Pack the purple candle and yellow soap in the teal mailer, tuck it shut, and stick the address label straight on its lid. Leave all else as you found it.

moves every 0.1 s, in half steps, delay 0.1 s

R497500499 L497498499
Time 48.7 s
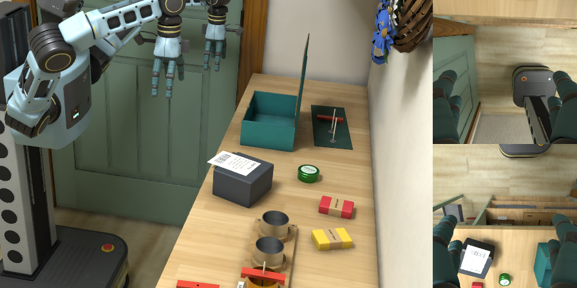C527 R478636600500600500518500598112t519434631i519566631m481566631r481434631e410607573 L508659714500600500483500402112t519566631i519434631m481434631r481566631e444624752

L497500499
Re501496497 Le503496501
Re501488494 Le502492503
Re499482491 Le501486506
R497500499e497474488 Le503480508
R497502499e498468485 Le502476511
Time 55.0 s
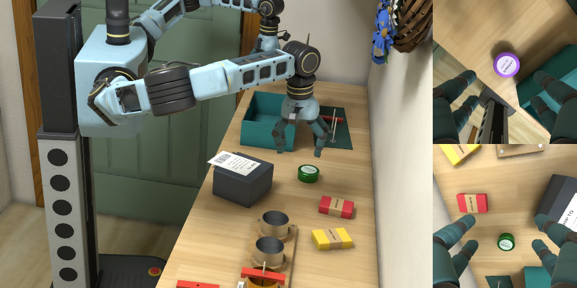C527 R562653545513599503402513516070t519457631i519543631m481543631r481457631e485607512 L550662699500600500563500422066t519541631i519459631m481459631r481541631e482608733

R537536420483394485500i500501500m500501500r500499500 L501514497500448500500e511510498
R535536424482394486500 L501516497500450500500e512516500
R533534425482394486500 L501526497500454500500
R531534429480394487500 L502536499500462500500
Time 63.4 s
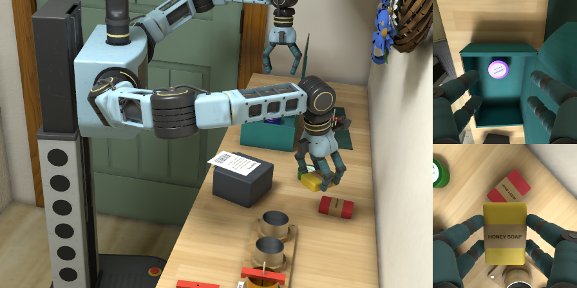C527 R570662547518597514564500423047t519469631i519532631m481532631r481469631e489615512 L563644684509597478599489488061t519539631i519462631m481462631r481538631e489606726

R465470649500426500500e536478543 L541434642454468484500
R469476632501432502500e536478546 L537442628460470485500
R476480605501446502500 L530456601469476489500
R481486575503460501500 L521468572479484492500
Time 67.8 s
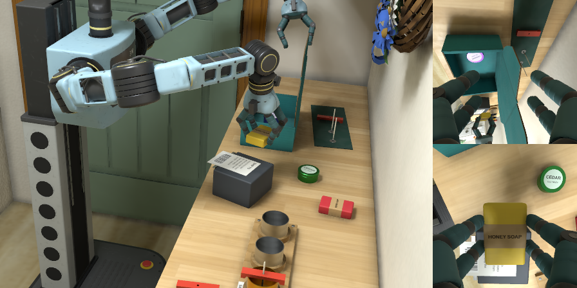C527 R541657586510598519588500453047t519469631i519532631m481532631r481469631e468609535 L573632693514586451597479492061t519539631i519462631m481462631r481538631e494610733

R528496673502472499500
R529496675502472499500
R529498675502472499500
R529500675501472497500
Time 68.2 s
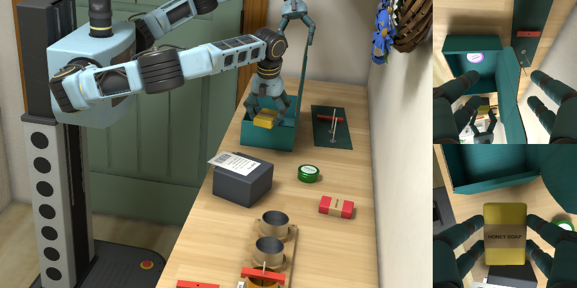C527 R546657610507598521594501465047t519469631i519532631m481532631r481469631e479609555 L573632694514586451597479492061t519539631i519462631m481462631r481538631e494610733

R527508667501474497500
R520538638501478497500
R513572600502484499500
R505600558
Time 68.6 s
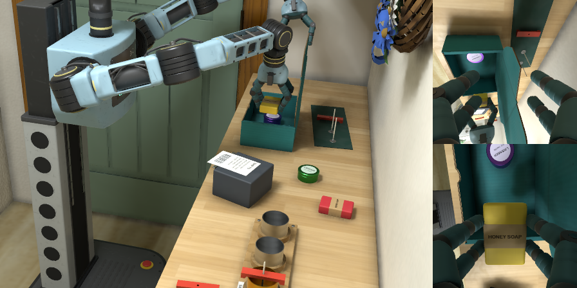C527 R550664635504598521598501478047t519469631i519532631m481532631r481469631e485614577 L573632694514586450597479492061t519539631i519462631m481462631r481538631e494610733

R503614527
R500612507
R498600501
R496578500
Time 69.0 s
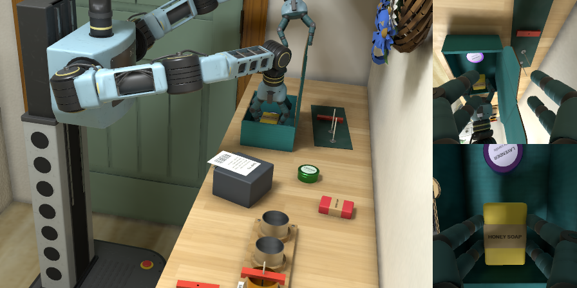C527 R551681637504598522598501479047t519469631i519532631m481532631r481469631e487623578 L573632693514586451597479492061t519539631i519462631m481462631r481538631e494610733

R496556498e502522499
R496532498
hold
R496504498
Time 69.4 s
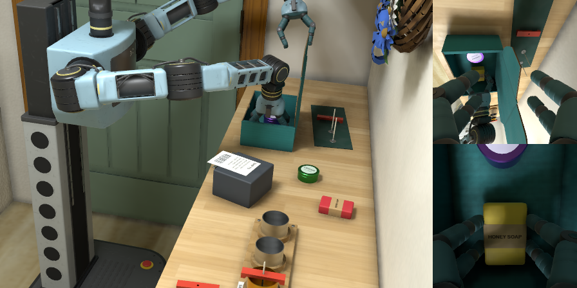C527 R551686637504598522598500479047t519469631i519532631m481532631r481469631e488625578 L573632694514586450597479492061t519539631i519462631m481462631r481538631e494610733

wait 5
R498498497
hold
hold
Rt500505500i500491499m500492499r500508499
Rt500501500i500501500m500500501r500499500
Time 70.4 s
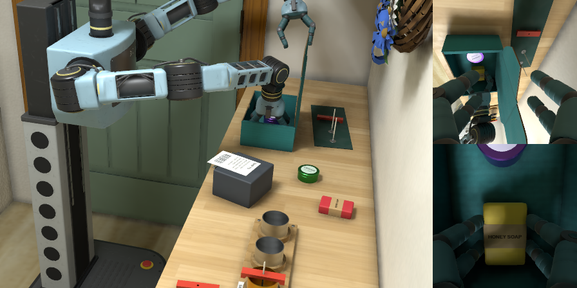C527 R551686637504598522598500479050t519468631i519534631m481533632r481467631e488625578 L573632694514586450597479492061t519539631i519462631m481462631r481538631e494610733

Rt500498500i500502500m500502500r500498500
Rt500496500i500504500m500504500r500496500
Rt500492500i500508500m500508499r500492500
Rt500492500i500507500
Rt500495500i500504500
Rm500502500r500498500
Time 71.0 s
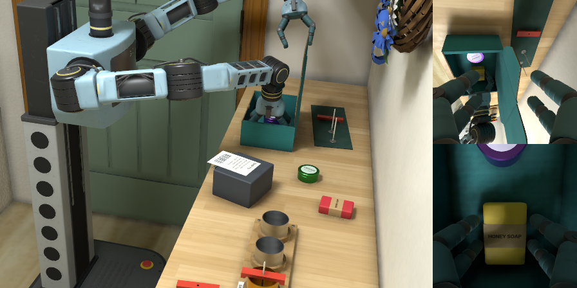C527 R551686637504598522598500479065t519459631i519540631m481540631r481460631e488625578 L573632694514586450597479492061t519539631i519462631m481462631r481538631e494610733

R496490498
R496476498
R496450498
R496422498
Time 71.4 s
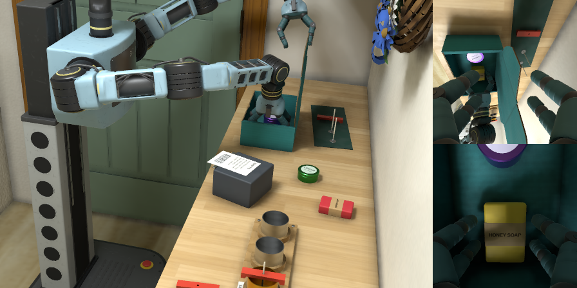C527 R551684637504597522598500479065t519459631i519540631m481541631r481460631e487624578 L573632694514586450597479492061t519539631i519462631m481462631r481538631e494610733

R497390495502500499500
R495364492
R493352474505502492500
R489354445510504486500
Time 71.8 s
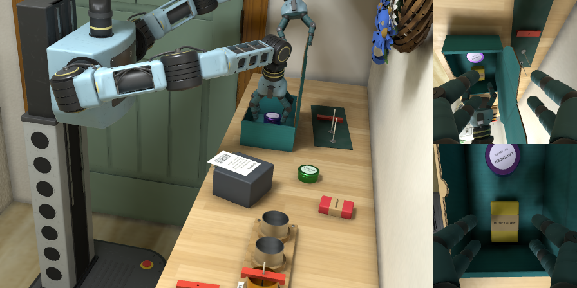C527 R551665636506597523598499479065t519459631i519540631m481541631r481460631e486616577 L573632694514586450597479492061t519539631i519462631m481462631r481538631e494610733

R487366414515506479500
R482378388521508473500e449440357
R484388373524508471500 L501498494
R492396366523508469500 L507500496
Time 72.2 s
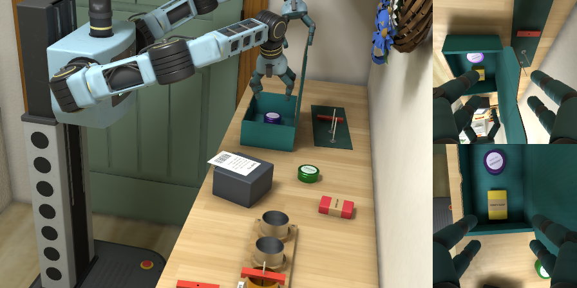C527 R550645621519593531596488475065t519459631i519540631m481541631r481460631e479606557 L574632693514586450597479492061t519539631i519462631m481462631r481538631e494610733

R515416377521508473500 L518504496
R549444401516506481500 L529506494
R568470432510504489500 L534506493
R571490458 L532506494
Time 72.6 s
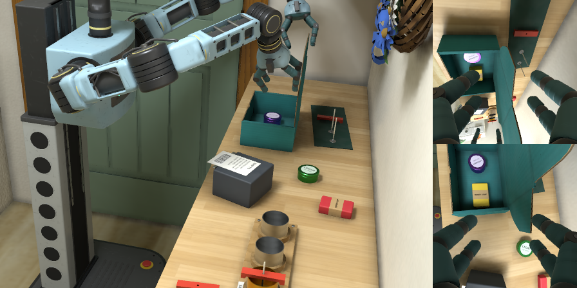C527 R555634605531586539593480470065t519459631i519540631m481541631r481460631e474606546 L577633693514586450597479492061t519539631i519462631m481462631r481538631e497610728

R552498477 L524504497
R527500490
hold
R501498497
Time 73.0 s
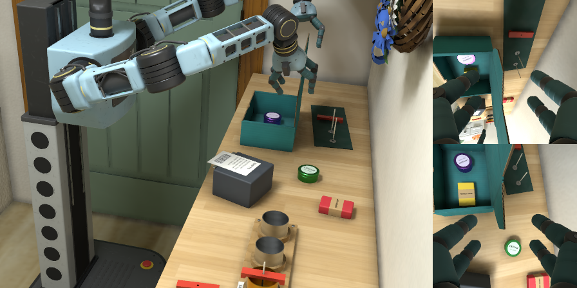C527 R562633602532586540593479469065t519459631i519540631m481541631r481460631e476607550 L581633692514586450597479492061t519539631i519462631m481462631r481538631e500610724

hold
hold
hold
hold
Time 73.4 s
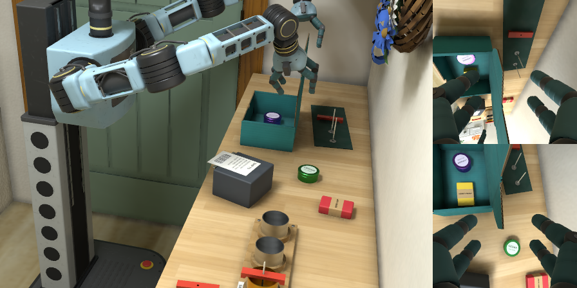C527 R562634602532586539593479469065t519459631i519540631m481541631r481460631e476607550 L581633692514586451597479492061t519539631i519462631m481462631r481538631e500610724

hold
Re506512501
Re514534500
Re520546502
Re521554503
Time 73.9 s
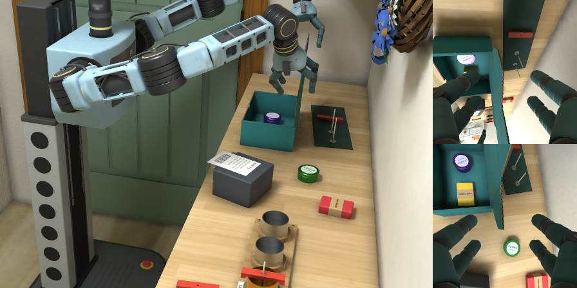C527 R562633602532586539593479469065t519459631i519540631m481541631r481460631e478611550 L581633692514586450597479492061t519539631i519462631m481462631r481538631e500610724

Re521554508
Re522552512
hold
hold
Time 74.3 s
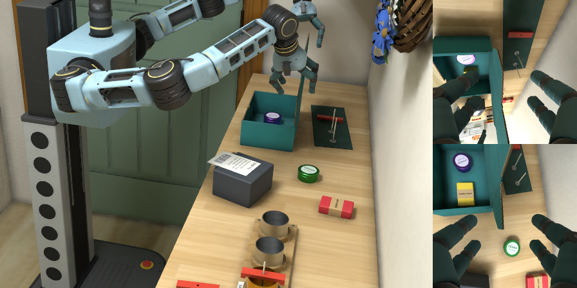C527 R562633602532586539593479469065t519459631i519540631m481541631r481460631e481618551 L581633692514586451597479492061t519539631i519462631m481462631r481538631e500610724

hold
hold
hold
hold
R499508503t500511500i500490500m500489500r500511500 L496512490t500490500i500511500m500511500r500489500
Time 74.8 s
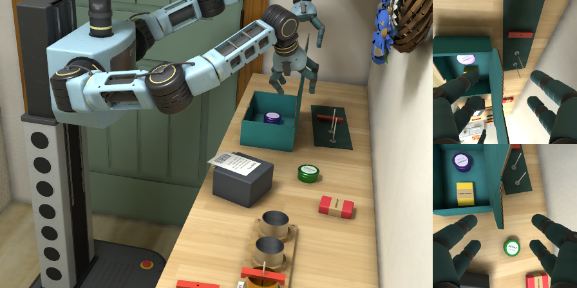C527 R562633602532586539593479469065t519459631i519540631m481541631r481460631e481619551 L581633692514586451597479492061t519539631i519462631m481462631r481538631e500610724

R501516509501500497500t500512500i500488500m500488500r500512500 L495526484t500488500i500512500m500512500r500488500
R504530514t500512500i500488500m500488500r500512500 L495540477t500488500i500512500m500512500r500488500
R504538518t500512500i500488500m500488500r500512500 L496546474t500495500i500504500m500505500r500496500
R505542520t500503499i500496499m500496499r500504499 L495550473t500495499i500507499m500507499r500493499
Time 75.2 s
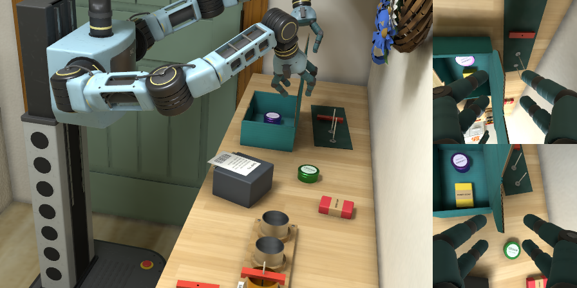C527 R563637604533586539593478469037t519474631i519527631m481528631r481473631e482621551 L581639690514586451597479492036t519526631i519473631m481473631r481526631e499612727

R505542520t500506499i500490498m500490498r500510498 L495550473t500495500i500505500m500505500r500496500
R504540518t500501500i500498500m500498500r500502500 L495544473r500496500
R504540518t500505500i500493499m500493499r500507499 L494538475t500497499i500504499m500504499r500496499
R503536517t500501501i500500501m500499501r500500501 L494526483t500492498i500511497m500511497r500489497
